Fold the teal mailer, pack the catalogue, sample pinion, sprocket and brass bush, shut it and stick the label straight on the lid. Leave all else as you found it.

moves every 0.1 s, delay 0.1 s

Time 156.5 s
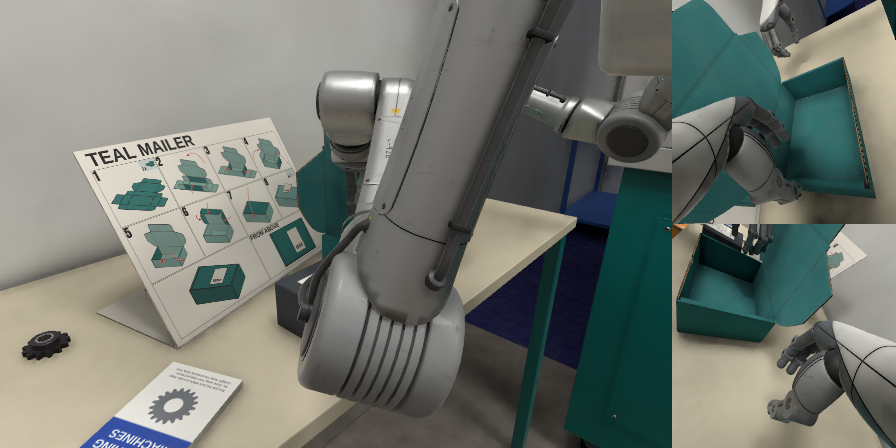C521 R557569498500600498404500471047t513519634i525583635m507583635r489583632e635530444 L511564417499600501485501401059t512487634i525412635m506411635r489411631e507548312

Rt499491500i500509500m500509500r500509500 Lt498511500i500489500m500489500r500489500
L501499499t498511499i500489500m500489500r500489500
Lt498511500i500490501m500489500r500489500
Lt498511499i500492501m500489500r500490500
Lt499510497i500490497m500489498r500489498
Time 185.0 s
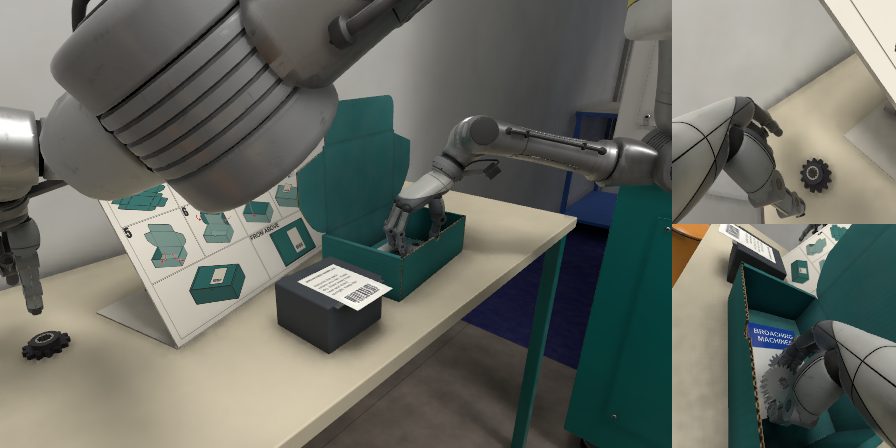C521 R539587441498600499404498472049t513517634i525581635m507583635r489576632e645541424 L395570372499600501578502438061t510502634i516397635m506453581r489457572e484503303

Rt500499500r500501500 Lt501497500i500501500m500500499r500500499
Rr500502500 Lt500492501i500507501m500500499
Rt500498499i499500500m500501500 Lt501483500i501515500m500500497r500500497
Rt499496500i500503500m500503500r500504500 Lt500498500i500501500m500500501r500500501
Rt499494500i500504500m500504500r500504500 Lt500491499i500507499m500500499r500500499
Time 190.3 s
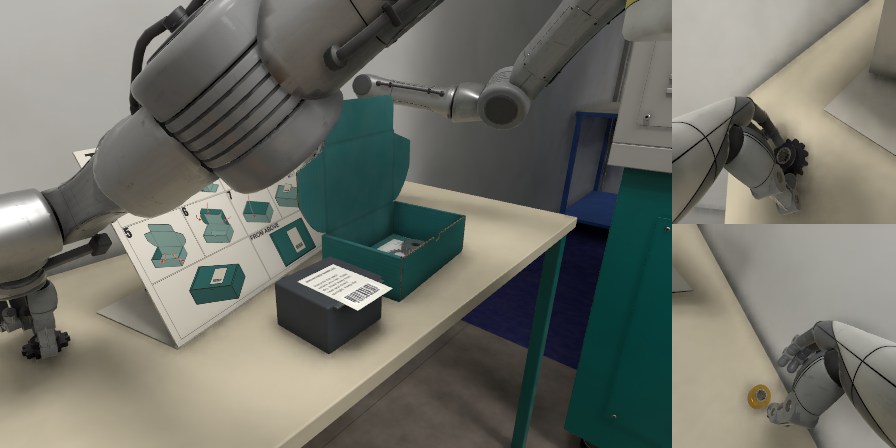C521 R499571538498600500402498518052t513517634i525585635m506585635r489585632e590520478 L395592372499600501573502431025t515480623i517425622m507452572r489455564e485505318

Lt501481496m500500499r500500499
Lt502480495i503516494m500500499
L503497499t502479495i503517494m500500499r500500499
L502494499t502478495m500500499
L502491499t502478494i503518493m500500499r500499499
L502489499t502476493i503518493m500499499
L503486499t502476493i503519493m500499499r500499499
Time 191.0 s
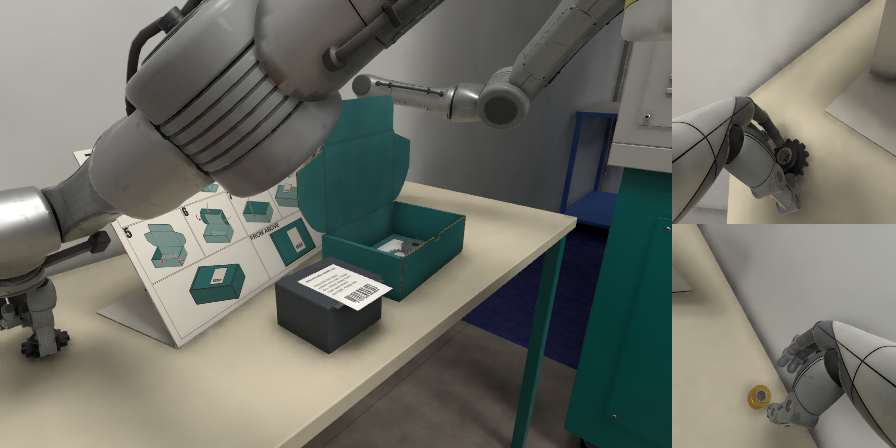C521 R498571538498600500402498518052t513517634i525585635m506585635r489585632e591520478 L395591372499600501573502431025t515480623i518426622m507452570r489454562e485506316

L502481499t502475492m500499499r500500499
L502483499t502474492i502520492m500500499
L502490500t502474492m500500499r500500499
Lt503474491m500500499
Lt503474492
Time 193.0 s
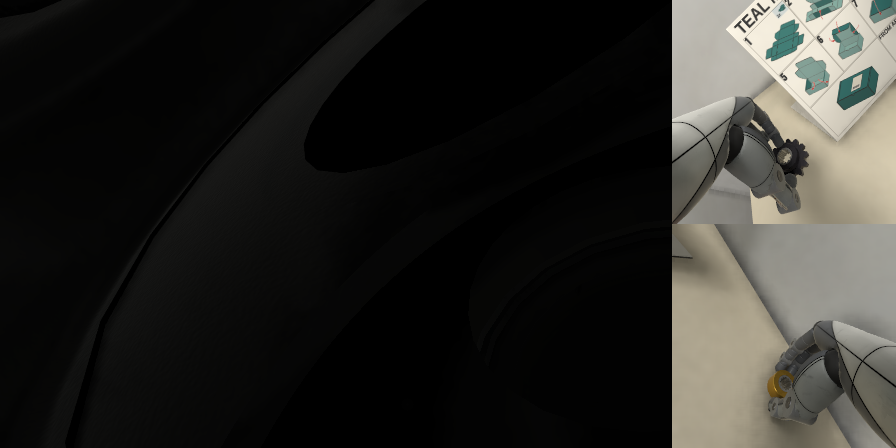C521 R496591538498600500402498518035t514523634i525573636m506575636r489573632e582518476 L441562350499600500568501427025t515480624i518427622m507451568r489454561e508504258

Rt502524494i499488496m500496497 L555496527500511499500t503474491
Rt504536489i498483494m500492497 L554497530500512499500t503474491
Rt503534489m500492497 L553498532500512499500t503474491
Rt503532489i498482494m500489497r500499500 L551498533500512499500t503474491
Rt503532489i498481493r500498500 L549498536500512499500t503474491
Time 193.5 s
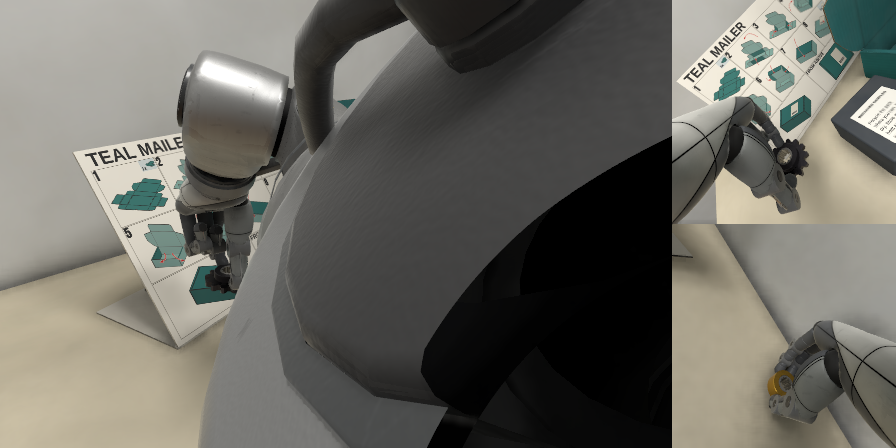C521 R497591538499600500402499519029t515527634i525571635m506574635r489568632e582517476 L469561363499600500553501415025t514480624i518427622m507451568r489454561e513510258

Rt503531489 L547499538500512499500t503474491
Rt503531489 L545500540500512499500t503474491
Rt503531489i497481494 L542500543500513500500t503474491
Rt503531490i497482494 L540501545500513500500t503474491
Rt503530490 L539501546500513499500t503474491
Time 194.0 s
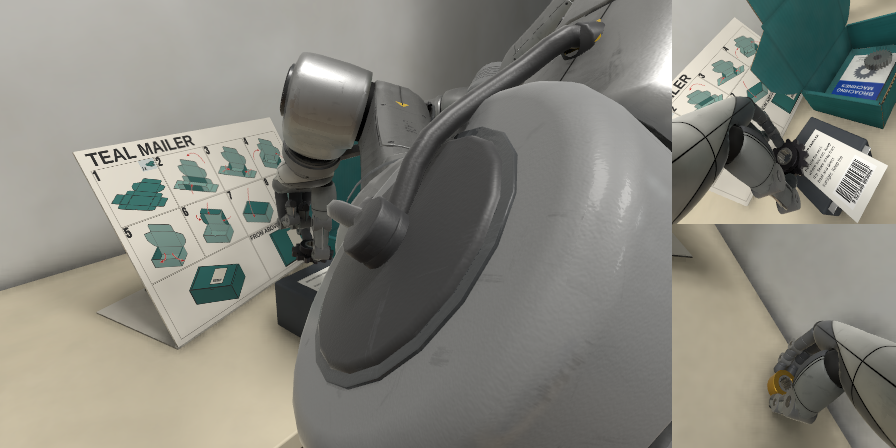C521 R497591538499600501402499519029t515527634i526570635m507574635r489567632e582518476 L493561383499600500534500406025t514480624i518427622m507451568r489454561e513520272

R501500499t502529490 L538502546500512499500t503474491
Rt502528491i497483494 L537503546501511500500t503474491
Rt502527492i497484495m499490497 L536504545501509500500t503474491
Rt502526492 L535505545501506500500t503474491e504512546
Rt502526492m500490497 L533507546502503500500t503474491
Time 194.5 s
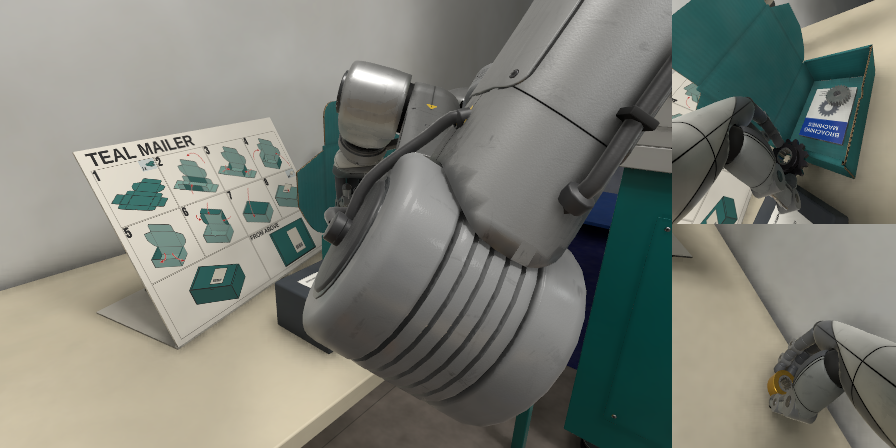C521 R497591538499600500402498519029t515527634i526570635m507574635r489567632e582518476 L512563407499600500514500401025t514480624i518427622m507451568r489454561e512528295

Rt502525492 L531509546t503474491
Rt502525492 L523506535502500500500t503474491
Rt502526492 L512502516t503474491
Rt502527492 Lt503474491
Rt502529490i497482494m499489496 Lt503474491
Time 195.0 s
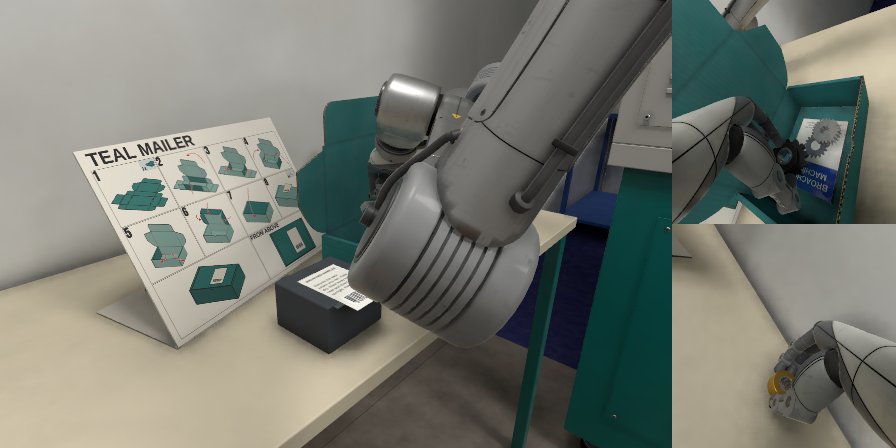C521 R497591538498600500402498519029t515527634i525571635m507574635r489567632e582518476 L525567426499600502512502401025t515480624i518427622m507451568r489454561e518533314

Rt502530490 Lt503474491
Rt502530490 Lt503474491
Rt502530490i498481494 Lt503474491
Rt502530489 L500500499t503474491
Rt502530490 L499500498t503474491
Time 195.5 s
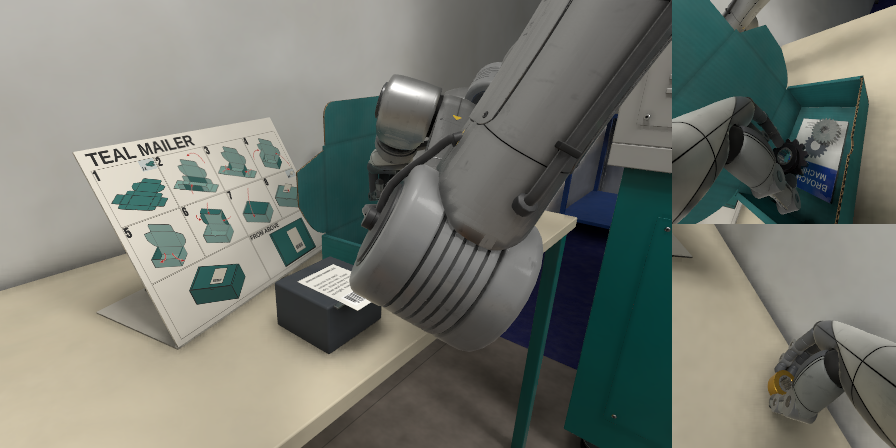C521 R497591538498600500402498518029t515527634i525571635m506574635r489567632e582518476 L524567426499600502512502401025t515480624i518427622m507451568r489454561e518533314

Rt502529490 Lt503474491
Rt502529490 Lt503474491
Rt502528491i497483494 Lt503474491
R501497498t502527492m501490497 L501503500t503474491
R501488498t501526492 L501518501t503474491i503518494
R502475498t501522493i498486495m500491497 L501534501500501500500t503474491
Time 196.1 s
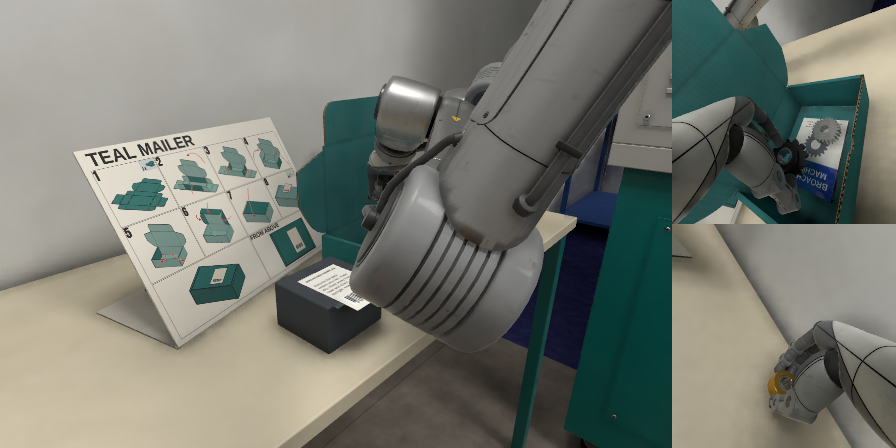C521 R497591538498600500402498519029t515527634i525570635m506574635r489567632e582518476 L524568425500600502512502401025t515480624i518427622m507451568r489454561e518533313

R506459494t500519495i498488496m500492498 L501542500t503474491
R513451488500499500500t500519495e524511498 L501541498t503474491i503519493
R527455480500497500500t501524493i498485495m500491497e534515495 L501531497t503474491
R541466474500494500500t502530490i498482494m500490496e544517493 L500520498t503474491
R552479469499493499500t502532489i498481494m500489496 Lt503474491
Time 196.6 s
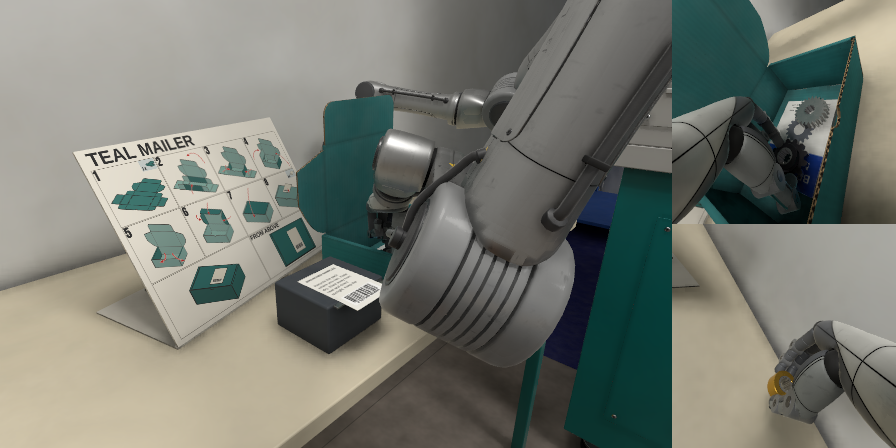C521 R502573534498600501401498517030t515526634i525570635m507574636r489567632e595524475 L524586426500600502511502401025t515480624i518426622m507451568r489454561e523536312

R556487467499492499500t502532489 L501502499t503474491
R558491465499491499500t502532489 Lt503474491
R558491465499491499500t502532489 Lt503474491
R558491465498491499500t502531489e555505486 Lt503477492i503517494
R558492464498491498500t501529490i498483494m500490496e554502484 Lt503478493i503516495
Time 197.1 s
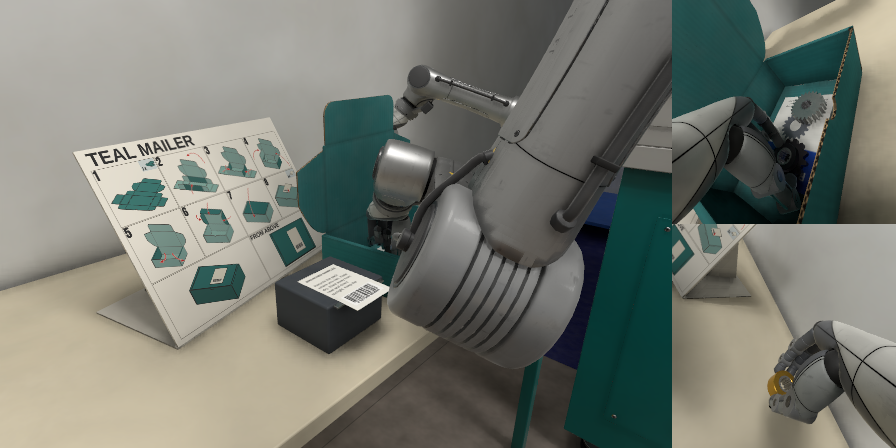C521 R530565518498600502400498504029t515527634i525570635m507574636r489567632e625531468 L524589426500600502511502401025t515480624i518426622m507451568r489454561e524536312

R556493461499490498500t501527492i498484495e553499482 Lt503480494i502514496
R552494457499489499500t501526492m500490497e552496479 L500500499t502487497i501509498
R544497450499489499500t501525493i497485495e546496475 Lt501496499i500503499
R536499444499488499500t501524493m499491497e540496473 Lt500498499i500502499
R529501438499488499500t501523493i497486495e535497471 Lt500499499i500502499
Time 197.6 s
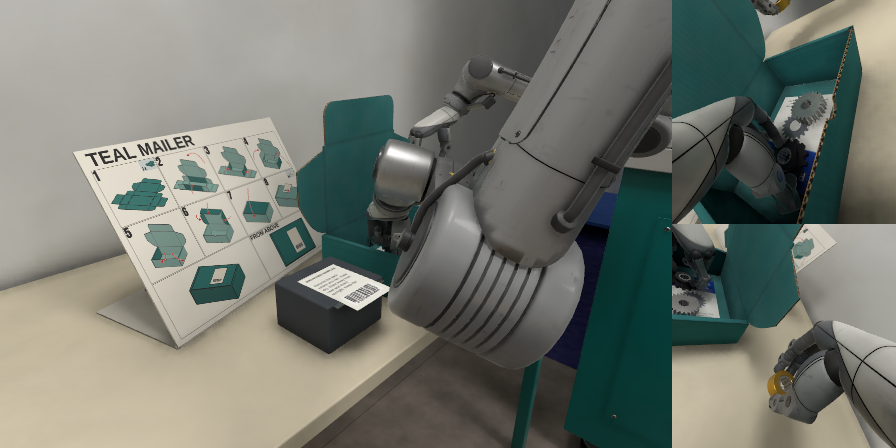C521 R557562497499600501401499487029t515527634i526570636m507574636r489567632e652531456 L524589426500600502511502401026t515480623i518425623m507451568r489454561e524536313

R522502441499488499500t501523493e528498473
R512501462t501523493 Lt500499500
R504500485t501528491i498483494m500490496 Lt500501503i500500499
R500500497498499500500t501530490i498482494m500489496 Lt498506507i499496500
Rt501531490 Li499494500
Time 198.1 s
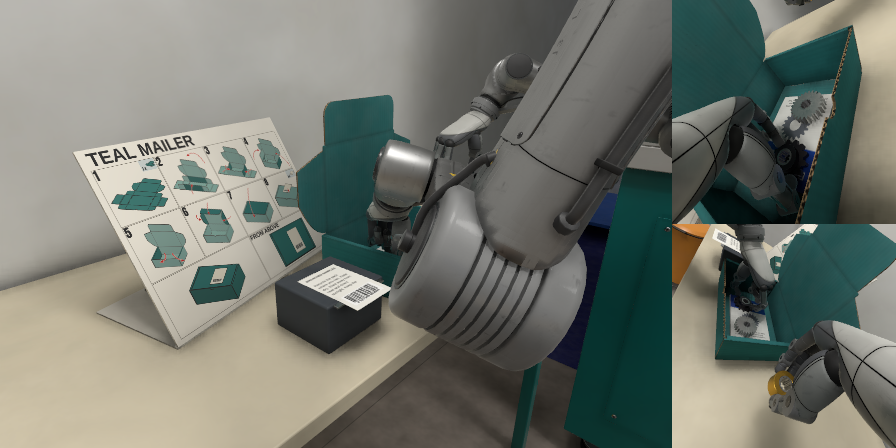C521 R566563475500600501404500472029t515527634i525570635m506574635r489567632e664530445 L524589426500600502511502401027t514482623i517425623m507451568r489454561e524536313

Rt501531489 Lt499503503i500495500
Rt501530489 Lt500502500i500499500
Rt501530490 Lt499506500
Rt501528490 Lt499507499
Rt501528491i498483494 Lt499508499
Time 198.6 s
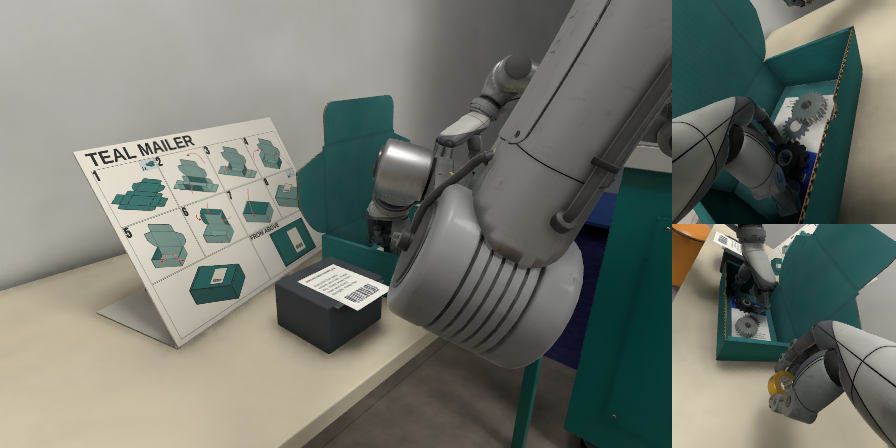C521 R566563475500600500404500472029t515527634i525570635m506574635r489567632e664530445 L524588426500600502511502401035t513487628i517421622m507451568r489454561e524536313

Rt500527491m501490496 Lt499508499
Rt500526492i498484495m501490497 Lt499505499
R501498499t500526492 Lt500502500i500499500m500500501r500501501
Rt500525492m500491497 L500495498t501493500i500497501m500501504r500501503
Rt500525493 L500479498t502490500
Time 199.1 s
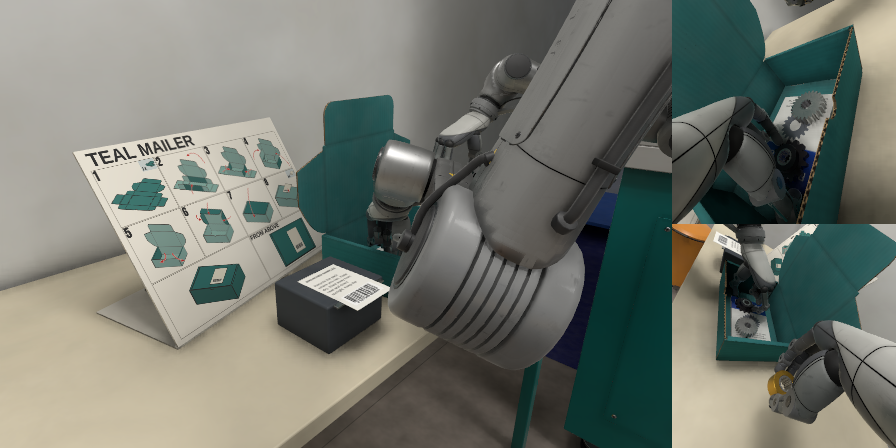C521 R566563475500600500404500472029t515527634i525571635m507574636r489567632e664530445 L524589426500600502511502401043t512495627i517420623m507451569r489454561e524536313

Rt500524493i498485495 L500462499t502491499i500496503m500501506r500501505
Rt500524493 L500449498t501494498m500501506r500501506
Rt500524493 L497445494i499498502m500500506
Rt500525492 L486451480499503500500t500499498m500500505r500501504e469482489
R497499495501499500500t500527492i498484495m499490497 L473460465499506500500i499499500r500501503
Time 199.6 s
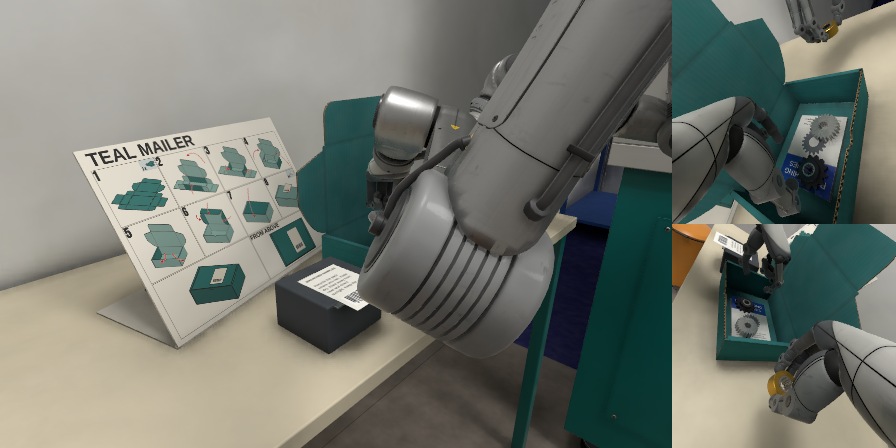C521 R566563476500600500404500472029t515527634i525570635m507574636r489567632e664530445 L523568425499600503511503401033t514484626i517416626m507453578r489456569e519534312

R483499482501495500500t500528490i498483494m499490496 L463471453499508500500
R469498469500491500500t500529490i497482494m500489496 L459477447499508499500
R462498462500488500500t500529490m500489496e466513506 L458480445498509499500
R461499462500488500500t500530490e463514504 L462482450498508499500
R461499463500489500500t500530490e462513503 L476488468499505500500
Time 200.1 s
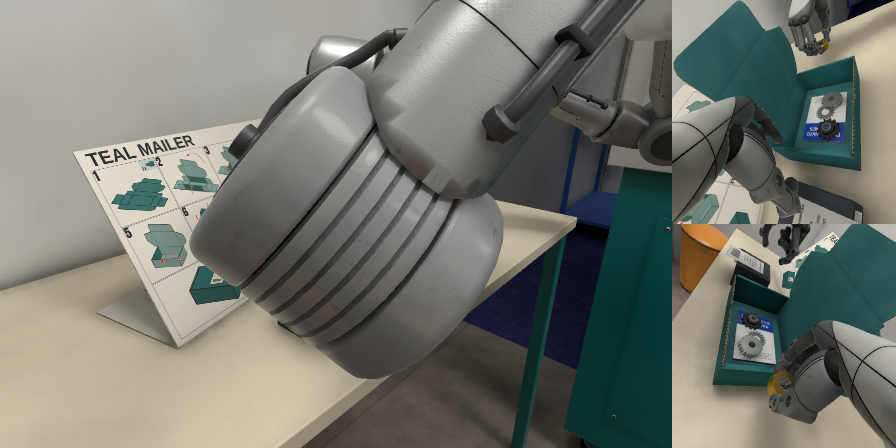C521 R553563463500600500409500459029t515527634i525570635m507574635r489567632e655533447 L504554400499600501497501400034t514484624i516415626m507453580r489457571e501518291

R462500464500489501500t500529490e461511503
R461503466499490501500t500528490i498483494e460510501
R460506468499491501500t500527491m500490496e458509499
R458507470499492502500t500526492i498484495e458508497
R461507472499493502500t500526492e462506496
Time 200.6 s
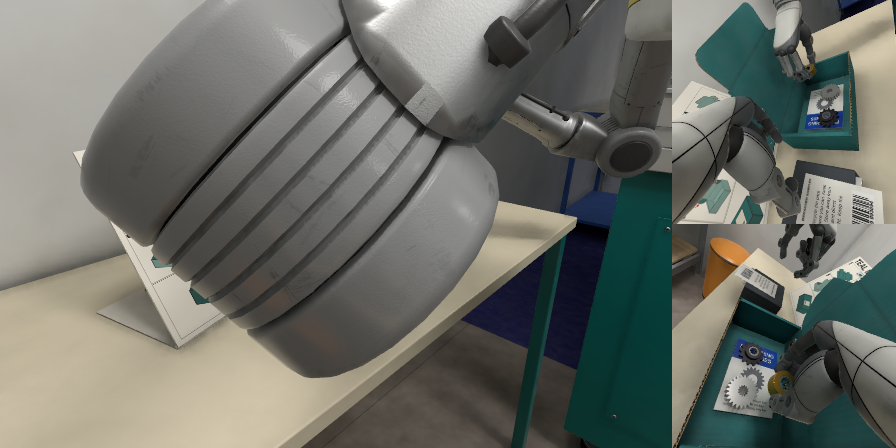C521 R533566446500600500417500444029t515527634i525570635m506574635r489567632e635539448 L500553395500600500494500400034t514484625i516415626m507453580r489457571e497511283

R476504483t500526492m500490497
R493500493500498501500t500526492
R502499499t499526492
Rt499526492
Rt499526492
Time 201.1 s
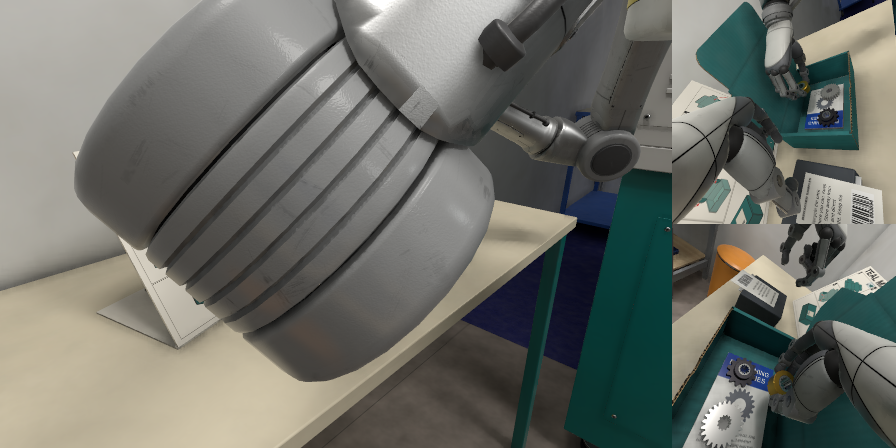C521 R524567440499600499421499439029t515527634i525571635m507574636r489567632e625541447 L500553395500600500494500400034t514484625i516415626m507453580r489457571e497511283

Rt499525492
R501500501t499525492
Rt499525492
Rt499526492
Rt499528491i498483494
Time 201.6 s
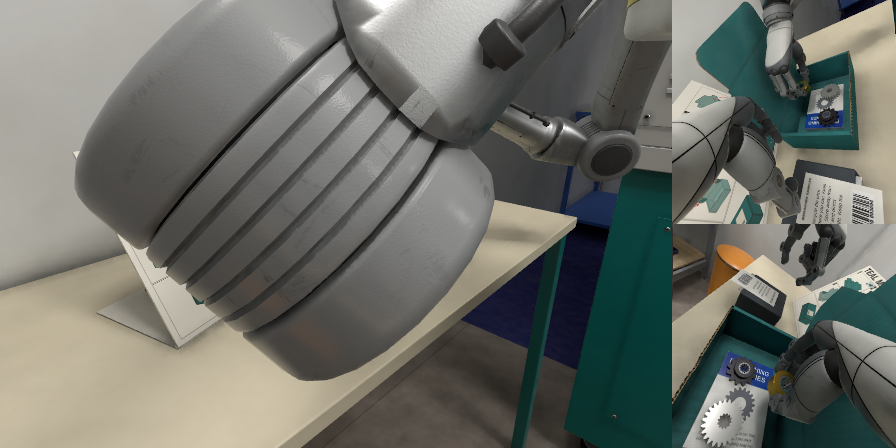C521 R524568440499600499421498439029t515527634i525571635m507574636r489567632e625541447 L500553395500600500494500400034t514484625i516415626m507453580r489457571e497511283

Rt499528491m500489496
Rt499527491
Rt499527491 Lt500502502i500496501m500500502
Rt499527491 Lt497514506i501481500m499494516r500499508
Rt499527491 Lt494532505i504462495m498466537r498485534
Rt499527491 Lt493546495i506458491m498427537r496443549
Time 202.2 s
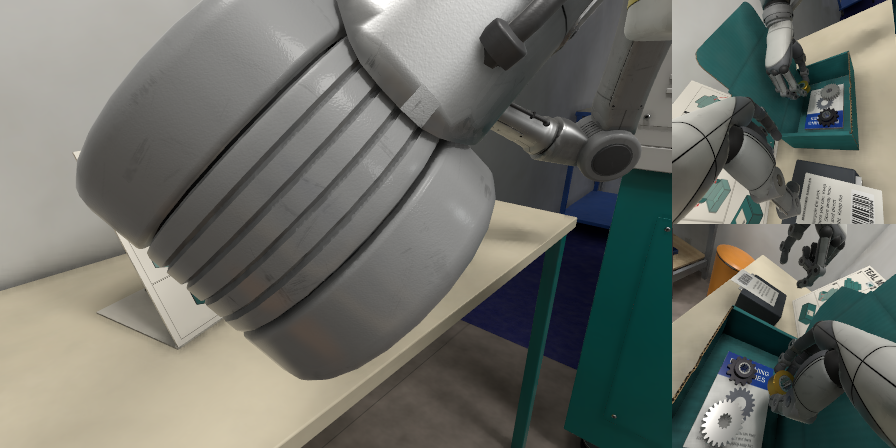C521 R524568440499600499421498439029t515527634i525570635m507574635r489567632e625541447 L500553395500600500494500400048t512491629i516404627m507451589r489457575e497511283

Rt499527491 Lt495541485i508462486m500418517r499410532
Rt499527491 Li506478489m502441498r500416505
Rt499527491 Lt499510491m502473492r503452488
Rt499527491 Lt500503496m501487494r502482490
Rt499527491 Li500499500m500495499r501497498
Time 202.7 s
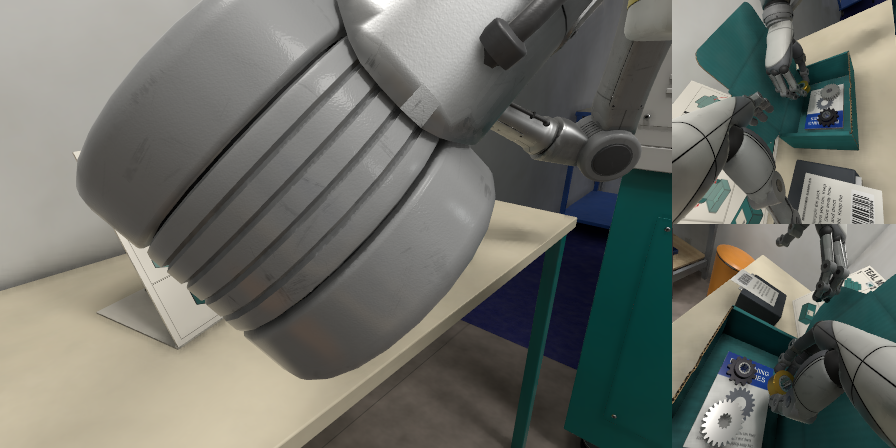C521 R524568440499600499421498439029t515527634i525570635m507574635r489567632e625541447 L500553395500600500494500400104t506538616i525358612m506363615r488361611e497511283

R500509500t499527492m500490497 Lt500498501i500503504m500500502r500501502
R499525500t499527492 Lt500497502i500502501m500501501r500505505
R499537500t499527492i497484495 Lt499491506i500506504m500503502r500505505
R500539500t499527492e503503491 Lt500498501i500502502m500502502r500502502
R501533499t499526491i498485495e502502491 Lt500496503i500505506m500505506r500503503
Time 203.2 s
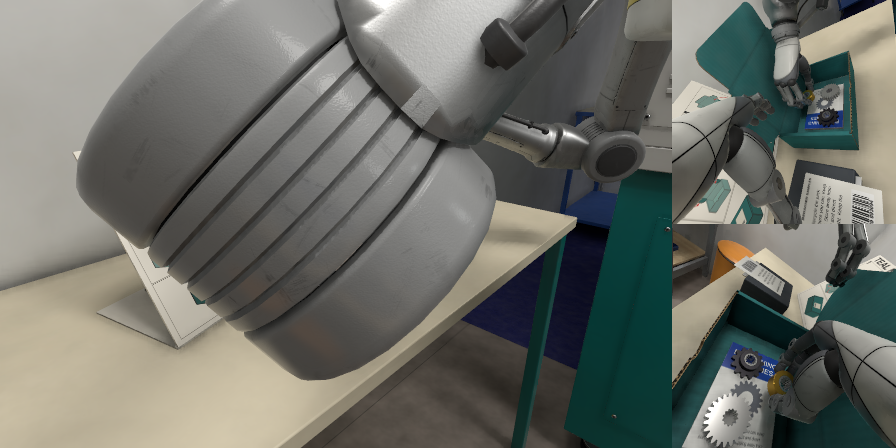C521 R523579441499600499421499439029t515527634i525570635m507574636r489567632e626541445 L500553395500600500494500400104t506534618i525362615m506361615r489363615e497511283

R501523499t499525492e501501494 Lt500497505i500507507m500504504r500505504
R501512499t499525492e500500497 Li500505504m500505504
R501505500t499526492i497484495e499501499 Lt500496504i500505504m500505504r500505504
R501500500t499527491 Lt500495502i500502501m500502501
Rt499526492 Lt499486506i500507503m500503501r500504503
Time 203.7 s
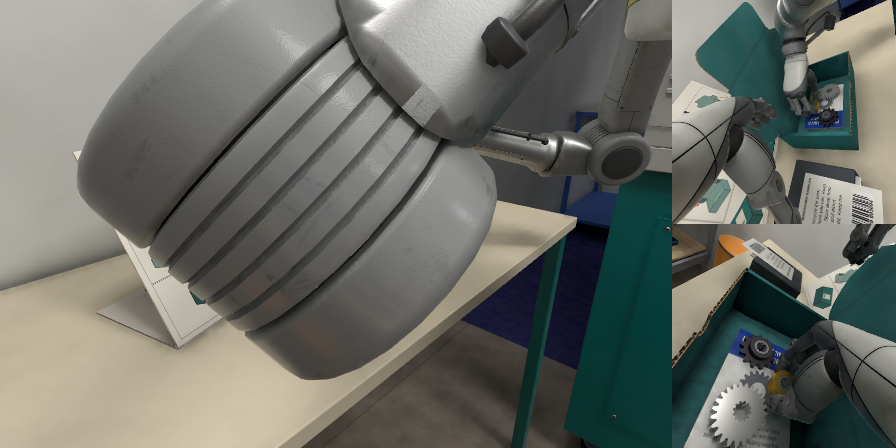C521 R523587440498600499421498439029t515527634i525570635m507574636r489567632e627542443 L500553395500600500494500400104t506530624i525369622m506368622r489369620e497511283

R501500500t499513497i499492498m500495499 Lt500497501i500502502m500502502r500502502
Rt500499500i501500500m500499500 Lt500499500i500502503m500503504r500504503
Rm500501500 Li500500502m500503504
Li500503503m500505504
Rm500499500 Lt500499500i500501501m500501501
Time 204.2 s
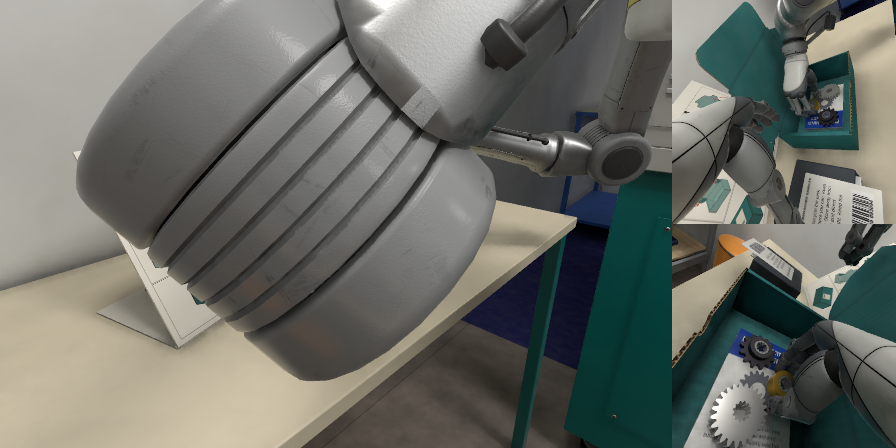C521 R523587440498600499421498439032t514525634i526572636m507576636r489567632e627542443 L500553395500600500494500400104t507523627i525373626m506372626r489374623e497511283

Rt500502500i499498499m500498499r500506500 Lt499492503i500507503m500504501
Rt501507499i498495499m499496499r500502500 Lt500499500i500501500m500501500
Rt501513498i498492498m499495498r500499500
Rt501517496i498490497m500494498 Li500498499
Rt501516497i499491498 Li500499500m500499500
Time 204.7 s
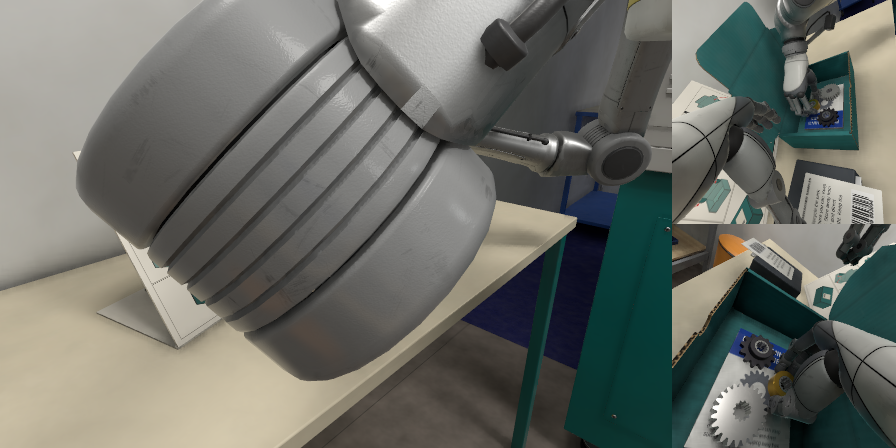C521 R523587440499600499421498439031t515526634i525571635m506575635r489568632e627542443 L500553395500600500494500400104t507522627i525376627m506375627r489374624e497511283

Rt500507498i500496499m500498499r500501500 Lt500497501i500503502m500503502r500503503
Rt500499500i500501500m499500500r500502500 Lt500497501i500502502m500502502r500504503
Rm500501500r500503500 Lt500491503i500504502m500502501
Rt500499500i500501500m500501500r500503500 Lt500499500i500501501m500501501
Rt500498500i500501500m500501500 Lt500497501i500503501m500502500
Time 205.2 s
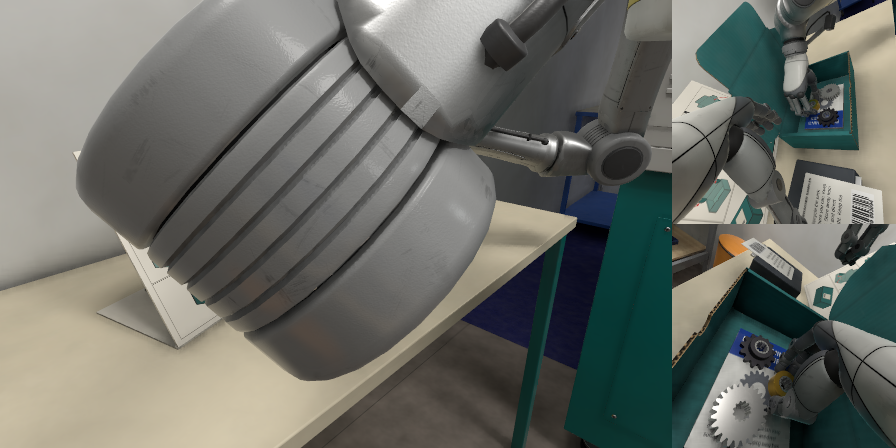C521 R523587440499600499421498439033t514525634i525572635m506576636r489569632e627542443 L500553395500600500494500400104t508517628i525378629m506377629r489378626e497511283

Rt500499500r500501500 Lt499488503i500509503m500505501r500503502
Rt499496500i500504500m500503500r500503500 Lt500500501i500501501m500501501r500502501
Rt499495500m500503500r500503500 Lt500499502i500502502m500503503r500505503
Rt499494500r500503500
Rt499495500 Lt500499501i500503502m500504503
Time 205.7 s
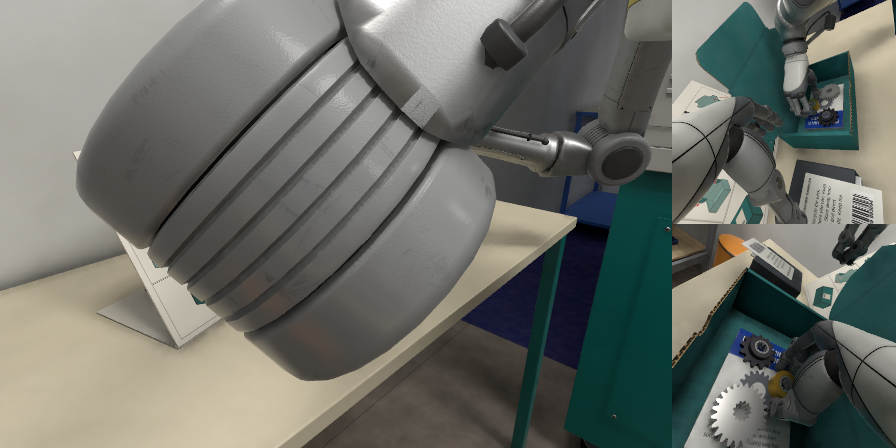C521 R523587440499600499421498439039t514522634i525576636m506579636r489573632e627542443 L500553395500600500494500400104t508515630i525382632m506380631r489382629e497511283

Lt500491502i500505502m500502501
Lt500481503i500511503m500506500
Lt500499500i500502500m500501500
Lt499496501i500503501m500502501
Rt500499501 Lt498512498i500493499m500498501
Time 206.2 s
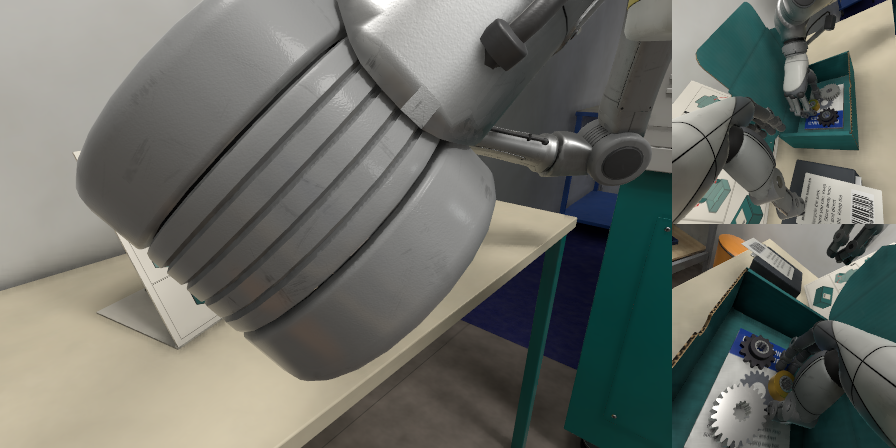C521 R523587440499600499421498439042t514519633i525576636m506580636r489574632e627542443 L500553395500600500494500400101t510504633i525390634m506385633r489384630e497511283

hold
Lt499507498i500496499
hold
hold
Rt500499500
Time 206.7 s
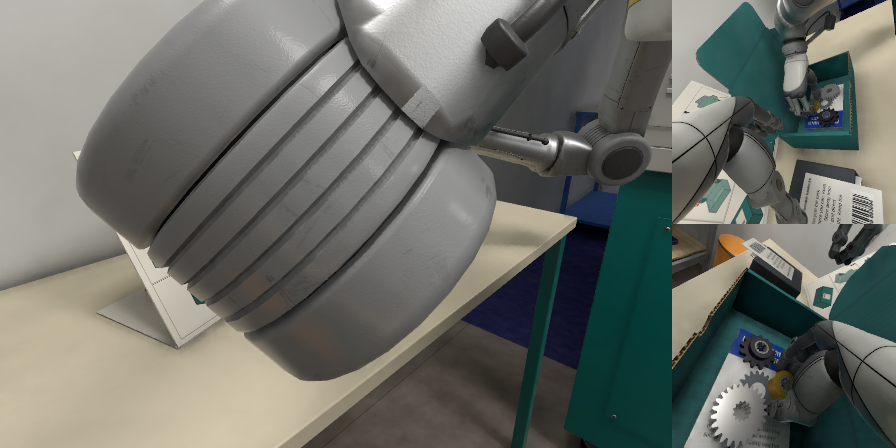C521 R523587440499600499421499439042t513520634i525576636m506580636r489574632e627542443 L500553395500600500494500400104t508513631i524387635m506384634r489384630e497511283

Rt500500499
Rt500500499
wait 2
R501483499t500500501m500501500r500501500 Lt500498501i500501500m500502501r500503501
R502465499 Lt501495503i500503501m500505502r500505502
R503451500t500501501i500503500r500503500 L502499500i501504500r500505501
R506448502t500502500i500501500m500497500r500504500e495497511 Lt501495502i501501500m500506501r500505501
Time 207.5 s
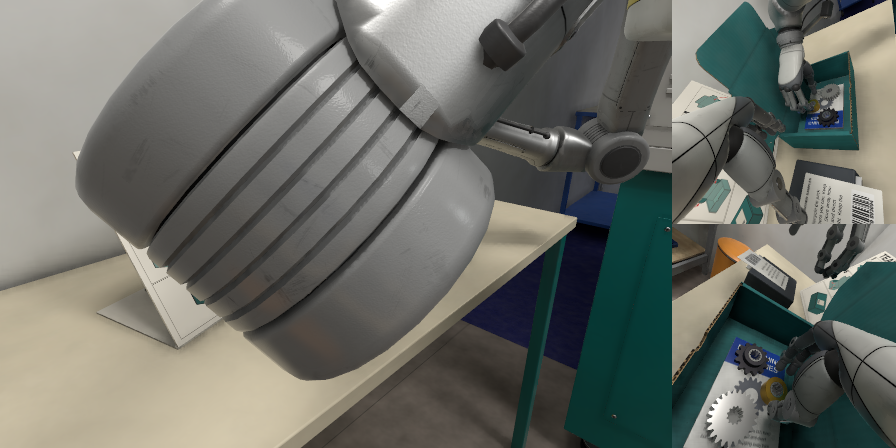C521 R524579440498600499421498439043t513520634i525576636m506580636r489575632e627541444 L500553395500600500494500400104t509511633i524392636m506387635r489387631e497511283

R518453513499503500500t500503500i499500500m500499500e506496511 Lt501493501m500505500r500505500
R532462527500506499500t501509499i499494499m500497499r500500499e521493513 Lt501491500i500499498m500505499r500506500
R544471537500508499500t501504500i500498500m500497500e534490515 Lt502491500i500501498m500507500r500508500
R549477541500509499500t500506499i500497499m500497499r500496500e540488514 Lt501492500i500493498r500505500
R550480543500509498500t501514497i499492499m500494499e541486512 Lt501496500i500492499m500507501r500506500
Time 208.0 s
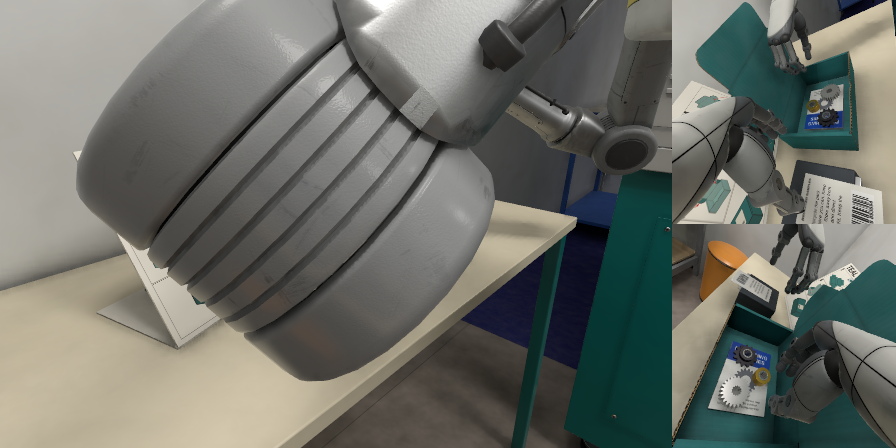C521 R537558452498600500416498446033t515526634i525575635m506577635r489577631e635538450 L500553395500600500494500400086t511499634i525396636m506396635r489397631e497511283

R547482540500509498500t500501500i500499500m500498500e538485510 Lt501496500m500505500r500505500
R530488526t500503500i500499500 Lt501497500m500505500r500505500
R512495510500502499500t499494502i501504501m500500501 L500500499t501497500m500505500r499505500
Lt500497500i500502501m500501500r499498500
Lt500486499i500508502m500503499r500498500
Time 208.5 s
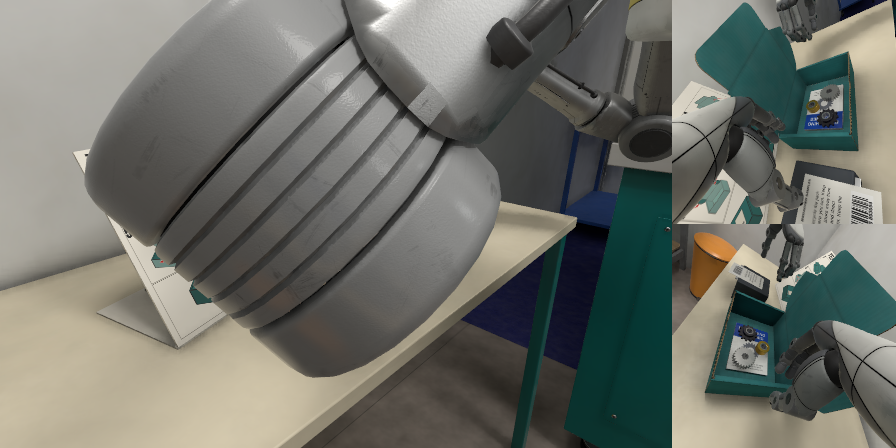C521 R553552465499600500411499455027t515530634i525573635m506574635r489574632e651533454 L500553395500600500494500400081t511493634i525389635m506404636r489404631e497511283

Lt500499500i500502500m500501500r500502500
Rt500499500 Li500503500
R502499499 Li500503499
R502499499 L501499499i500508500r500501500
L501499499i500510500
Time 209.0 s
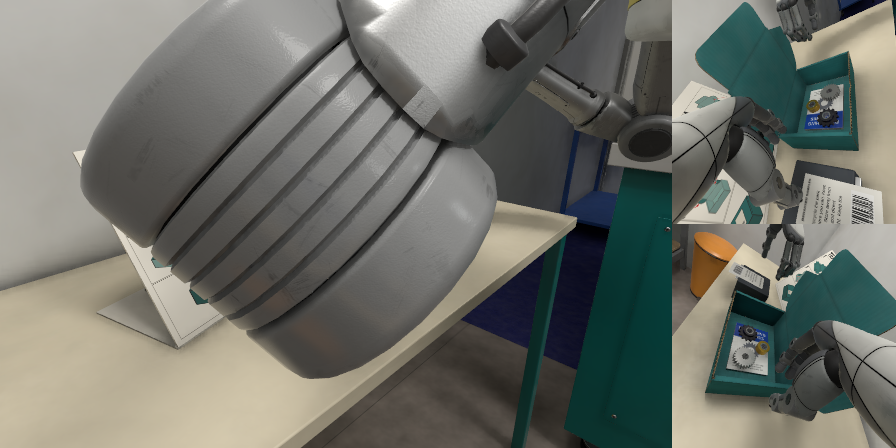C521 R553552465500600500411500455029t515528634i525573635m506573635r489574632e651533454 L500553395500600500494500400074t512491634i525396636m506405636r489406631e497511283

Lt500496500i500499500m500502500
L501499499t501483499i500505501m500506499
Lt500501500i500500499m501500500
Li500501499
R499500499 L499499500i500500499m500497500 B499500499
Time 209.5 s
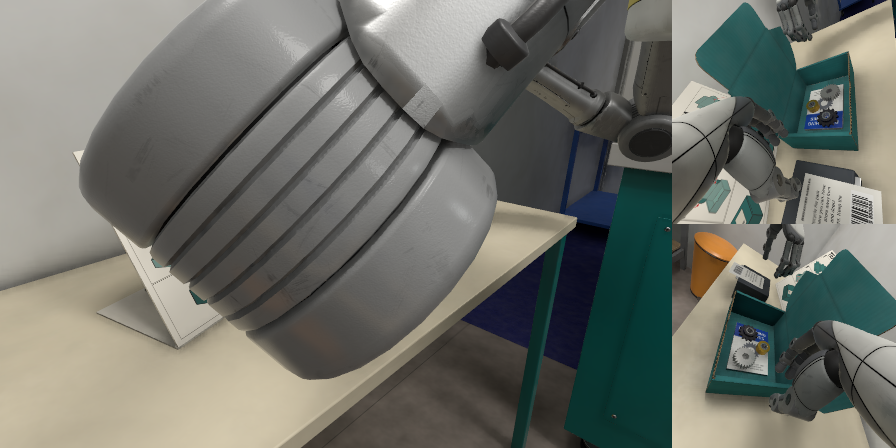C521 R553552465500600500411500455029t515528634i525573635m506573635r489574632e651533454 L500552395500600500494500400063t513484634i525403636m507408635r489406631e497511283

R497500500 L498499500i500503500 B497501498
R495499501 L497499500 B495501498
R495498502 L496499500 B494502497
R493499502500499500500 L494499501500499500500 B493502496
R491499503 L493499502 B492502495
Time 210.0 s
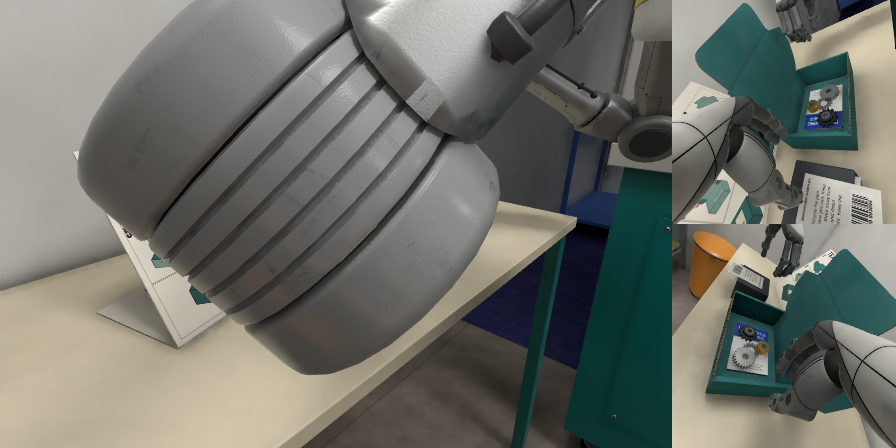C521 R553553465500600500410500455029t515528634i525573635m506573635r489574632e651533454 L500552395500600500493500400070t512492634i525406636m506406635r489406631e497510283

R488499504500499500500 L492500502500499500500 B490502494
R488499505501499500500 L491500502500499500500 B489503493
R487499505501498501500 L490499502500498500500 B488504493
R486499505 L489498502500498500500 B487504493
R484499505500499500500 L488499502500498500500 B486504492
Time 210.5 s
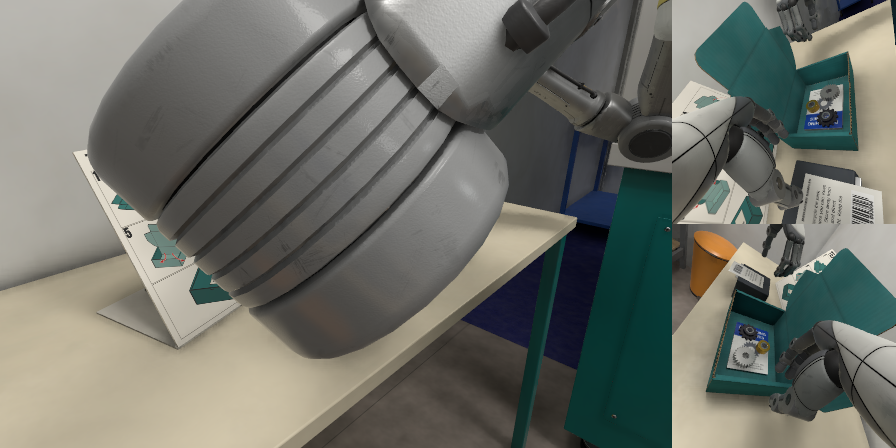C521 R553553465500600500411500455029t515528634i525573635m506573635r489574632e651533453 L500552395500600500494500400070t512492634i525406636m506406635r489406631e497509283

R483499506500498500500e479501508 L487499503 B485504491
R482499507 L487499504500498500500 B485504491
R481499507500498500500 L487499503 B484505491
R481499507500498500500 L486499503501498500500 B483505490
R481498507 L485499503501498501500 B483505490
